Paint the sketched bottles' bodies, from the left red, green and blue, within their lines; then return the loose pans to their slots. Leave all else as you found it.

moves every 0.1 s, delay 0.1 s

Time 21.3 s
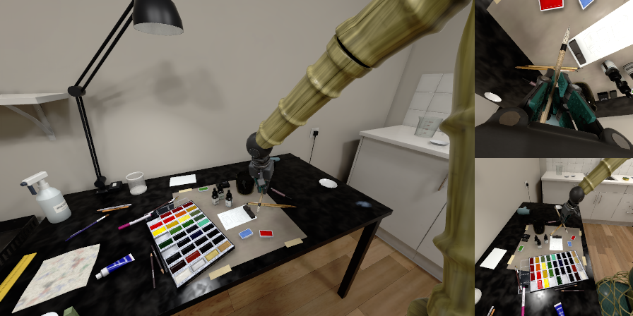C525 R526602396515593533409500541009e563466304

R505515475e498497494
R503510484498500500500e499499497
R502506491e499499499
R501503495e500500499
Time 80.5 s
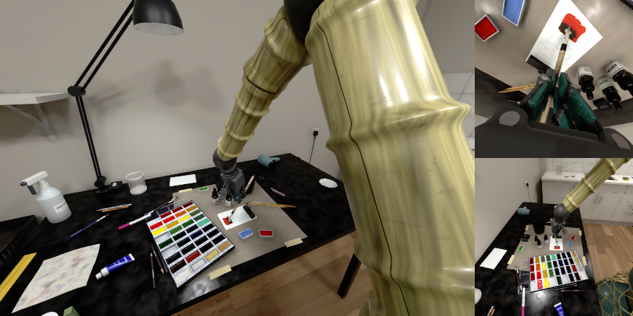C525 R501616402523594526425500567009e527473315

R505503497e505500502
R507502494e506498499
R507500496e504498499
R503499501e502500501
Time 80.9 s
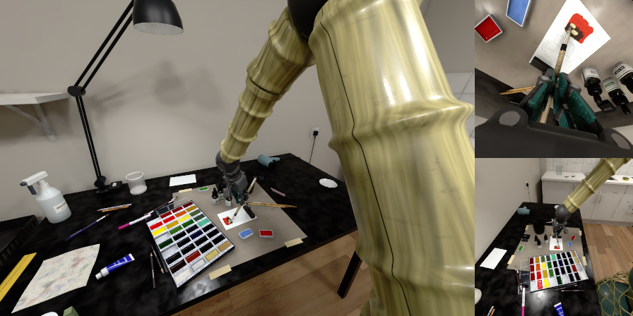C525 R503618401523594526425500567009e528473316

R494500507
R488500511
R488500512
R494499508
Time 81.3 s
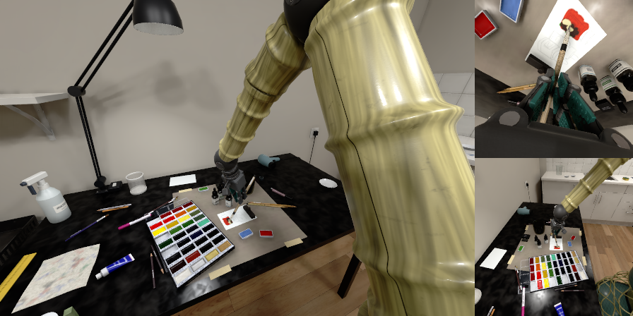C525 R502618403523594526426500567009e527475317

R507500496
R517500485
R515499487
R505499498
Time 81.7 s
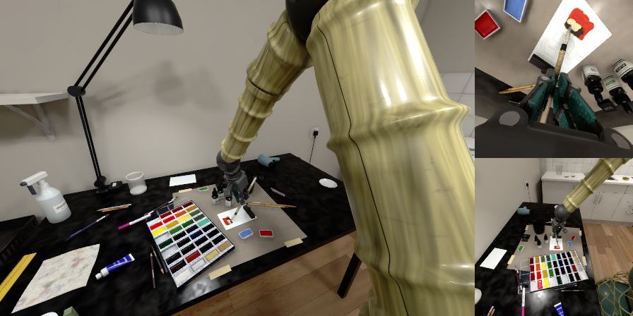C525 R505618402523594526425499567009e527474317

R490501511e500506510
R480501518
R484499515
R495499507
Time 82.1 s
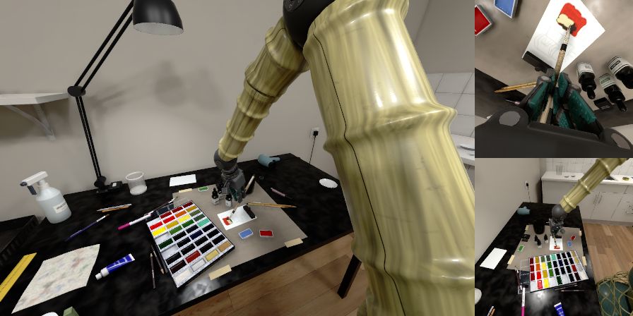C525 R500618406523594526426500567009e527476319

R510499493
R519500484
R513499489
R501499501
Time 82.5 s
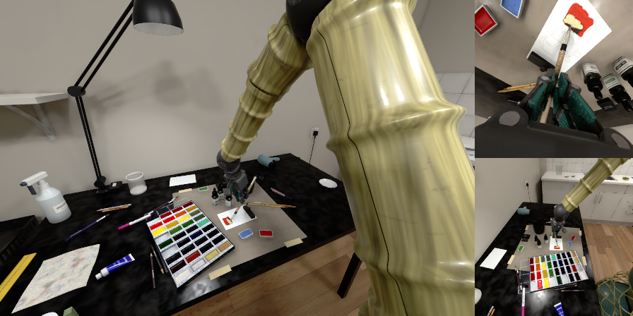C525 R504618404523594526425500567009e528475318

R489500511
R484500515e497508511
R490499510e499506508
R500500503
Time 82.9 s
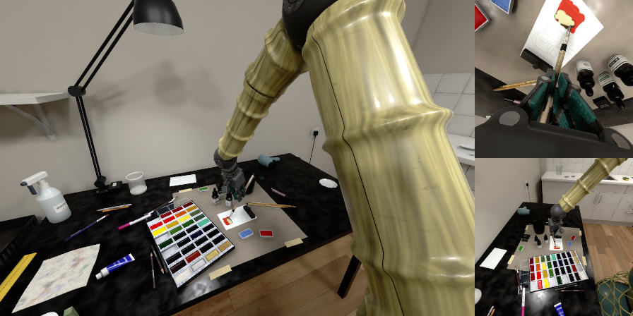C525 R501617407523594526426500567009e528476320

R508500494
R512499490
R507499495
R499500503
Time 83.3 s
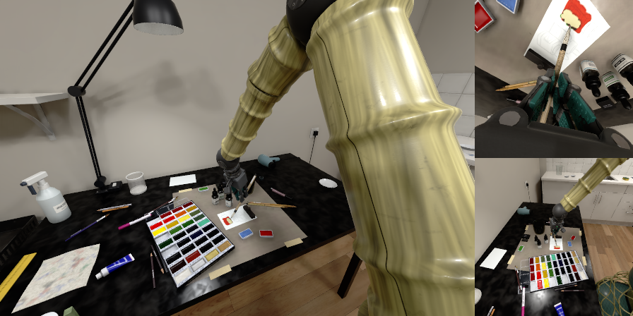C525 R504617406523594526426500567009e528475319

R493501508
R492500507
R495496501
R497492497
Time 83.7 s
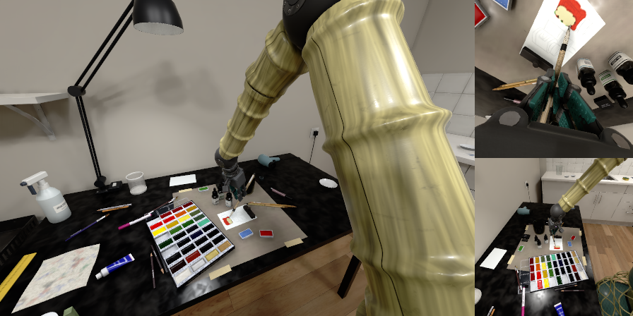C525 R502617408523594526426500567009e528476320

R495489496
R491490497
R489494498
R488497498e498500500
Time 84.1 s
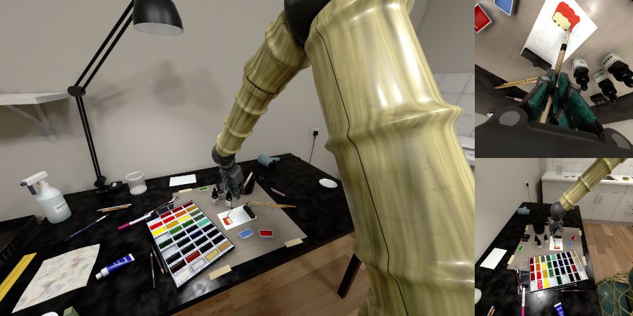C525 R499614407523594526426500567009e527475318

R491500498
R495501499
hold
hold
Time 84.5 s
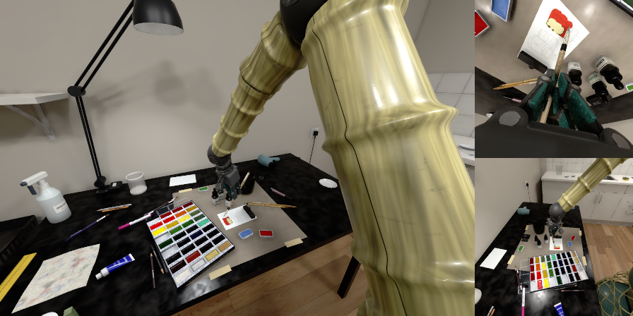C525 R496614406523594526426500567009e526475318

hold
R503502499
R507504497
R510506497
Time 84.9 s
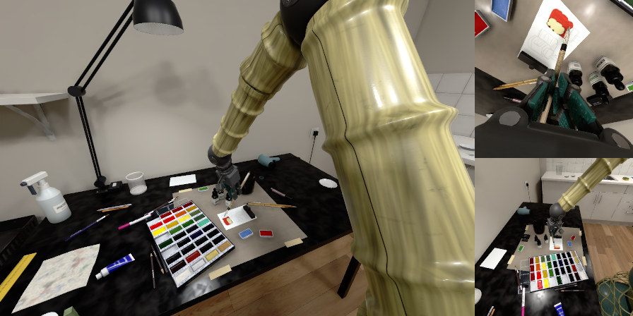C525 R497614406523594526426500567009e526475318

R509507498
R505506500
R502505502
R501503504
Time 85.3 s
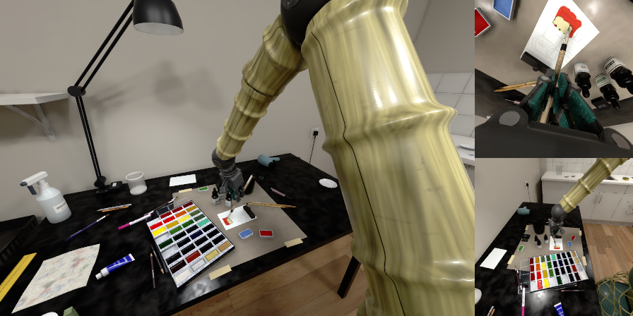C525 R500617406523594526426500567009e527475318

R500502505
R500500505
R500500504
R502499503
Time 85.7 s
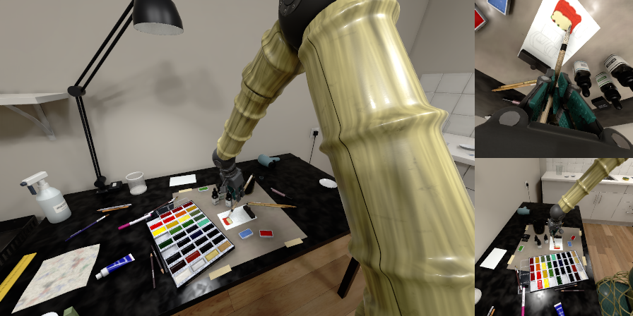C525 R500618407523594526426500567009e526476320

R504500502
R505499501
R505499500
R502496498
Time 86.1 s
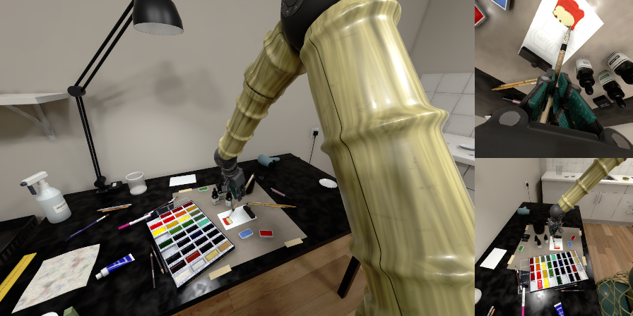C525 R501618409523594526426500567009e527477320

R500493495
R500491490
R502493486e506493490
R503500483
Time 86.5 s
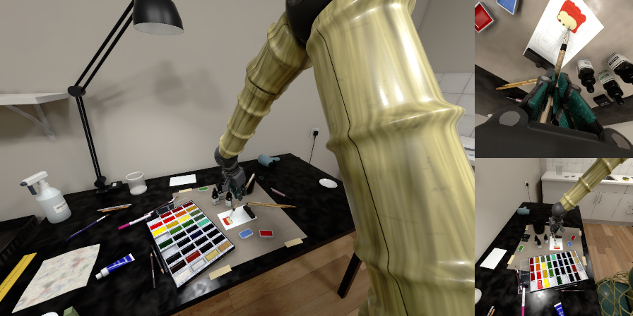C525 R502615406523594526425500567009e528475318

R504506482
R503508489
R502505498
R504503502
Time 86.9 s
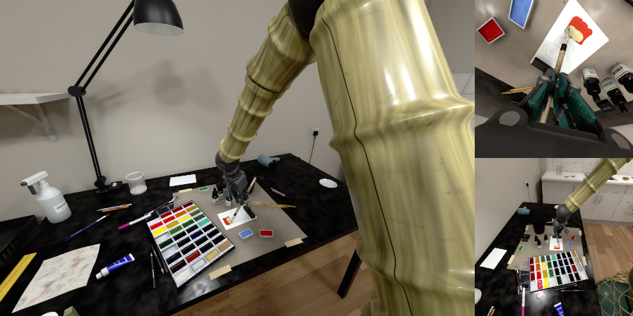C525 R504617400523594526425500567009e528473315

R505502502
R505501502
R505500503
R502500504
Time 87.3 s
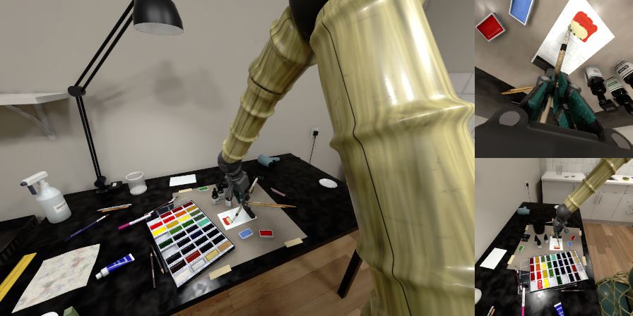C525 R506618401523594526426500567009e528473316

R499499506
R497499506
R497500506
R498500505
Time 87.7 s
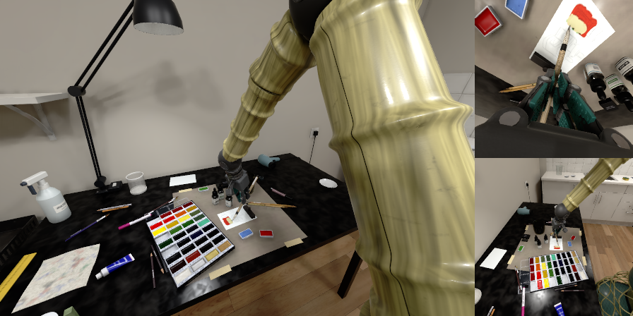C525 R505617403523594526426500567009e529474317

R498500505
R497499505
R496499505
R496500505e503502505
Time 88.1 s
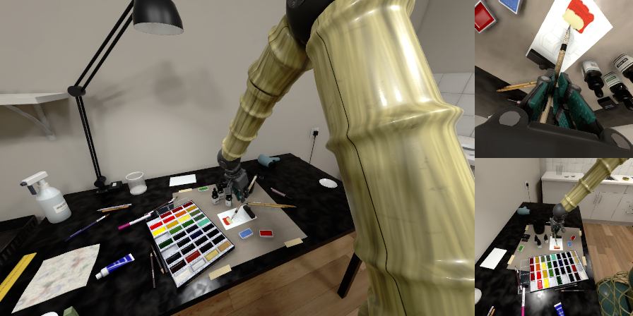C525 R504617406523594526426500567009e528475318

R497500505e503503505
R497500505
R496499504
R495496501
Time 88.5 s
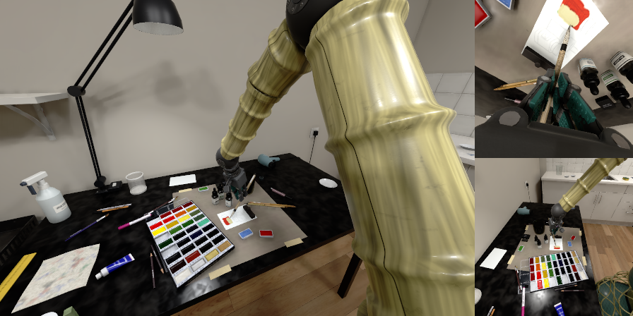C525 R503617408523594526426500567009e529476320

R496493497
R493491495
R488492496
R487493498
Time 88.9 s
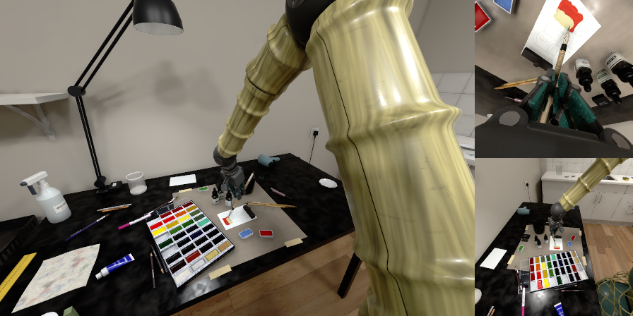C525 R500615407523594526426500567009e528475319

R489494498
R493495498
R495497499
hold
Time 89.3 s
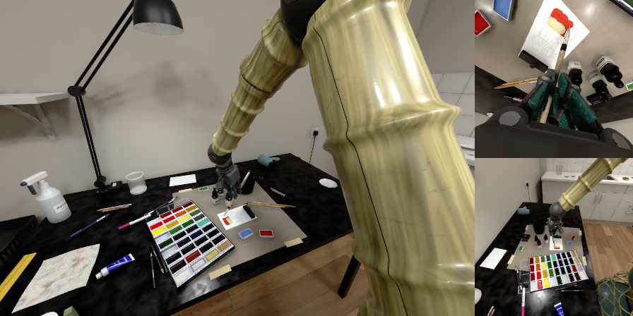C525 R496613406523594526426500567009e526475317

hold
hold
R501490501
R502479505e514494495
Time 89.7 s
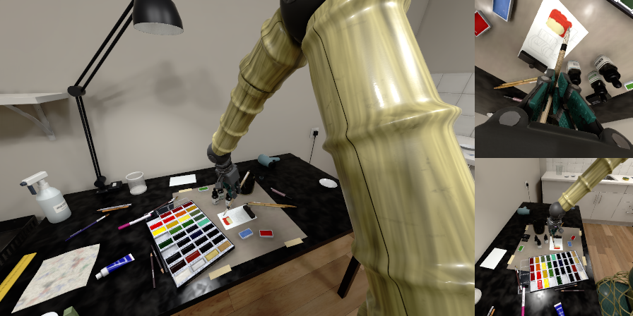C525 R496612406523594526426500567009e526475317

R505466513501498500500e522492495
R509460522501496499500e525493496
R511458530502495499500e525496499
R513459536503494499500e523500503
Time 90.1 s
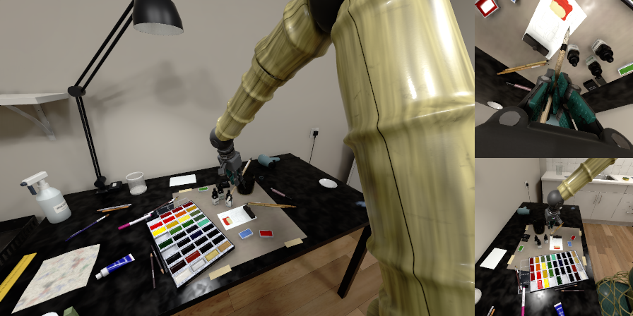C525 R498598413522593528423500564009e534472315

R516464541503493498500e520503508
R517469544503493497500e518506512
R518476547504493498500
R519483549504492498500
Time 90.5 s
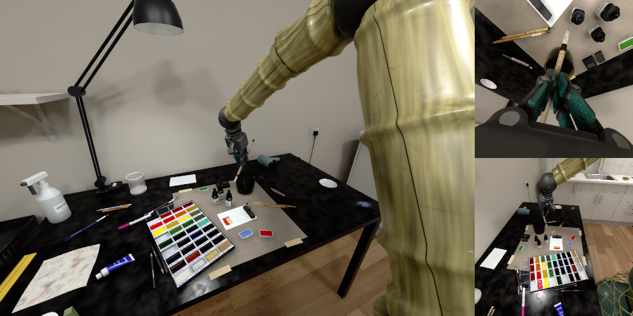C525 R504584429522592533418499557009e544473319

R518497547504492497500
R516513543504493497500e505519526
R511531534503494498500
R508542523503496499500
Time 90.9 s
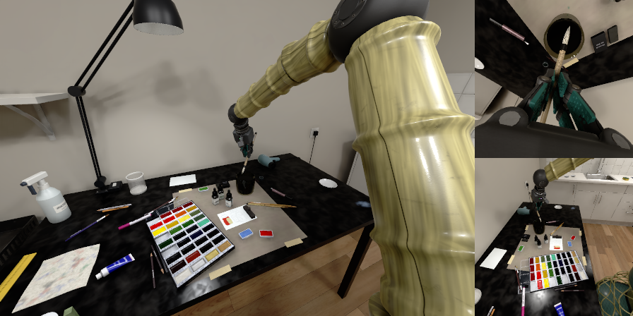C525 R513584451521589540411500547009e549480328

R504542512502498499500
R500534505e491512513
R495522502e493510510
R493511502
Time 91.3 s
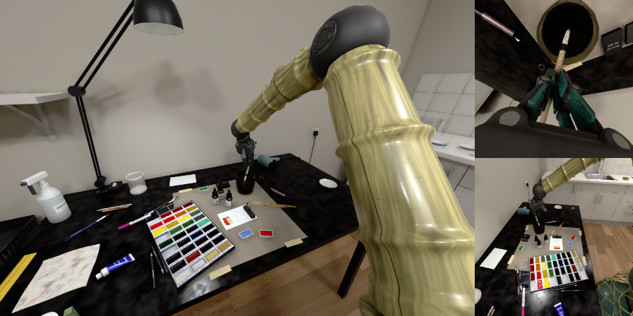C525 R514600456521588542410500544009e545487337

R502504498
R512500493
R504499497
R490499504
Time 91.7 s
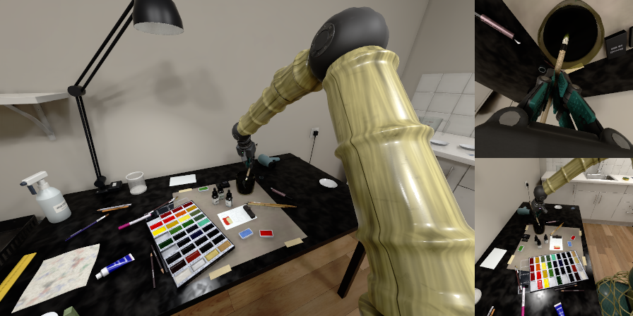C525 R516601455520588542410500544009e545487337

R495501502
R509500495
R504498498
R490499505
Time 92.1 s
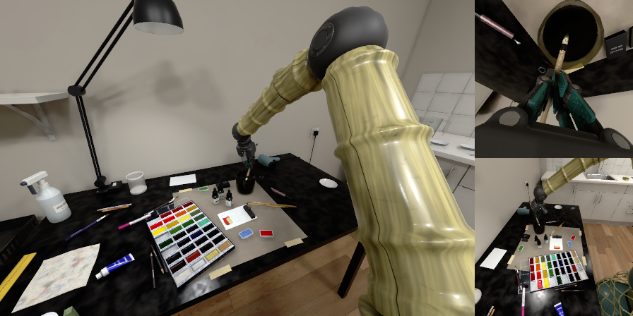C525 R516601455520588542410500544009e544487337

R495502502
R509500495e509496497
R504497497
R490499504
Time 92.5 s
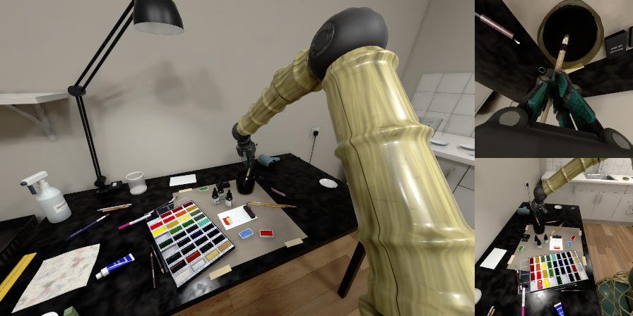C524 R516601455521588542410500544009e545488338

R495502502
R509500495
R505497497
R490498505
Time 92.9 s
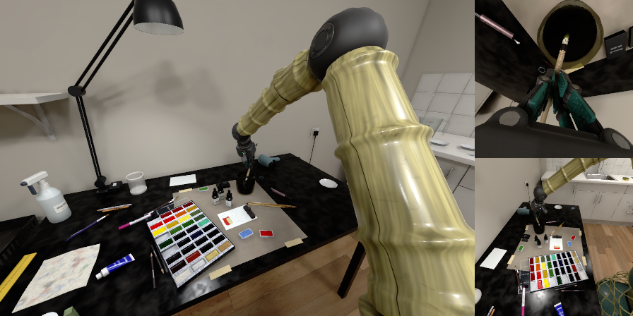C524 R516601455520588542410500544009e545488338

R490495505
R502487498
R508478494
R504477494e513491490
